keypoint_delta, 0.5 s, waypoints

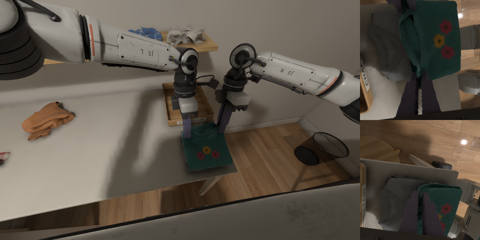R 163 395 280, -4 97 -26, 20 -25 -95, 8. L 28 396 255, 7 97 -24, 14 -25 -96, 7. Base. Head -9 51. Camera 1281, 0 78 63, 100 0 0

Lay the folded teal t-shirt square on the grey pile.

R496526522502498487500498496 L497526521499498497500497488 B500500500
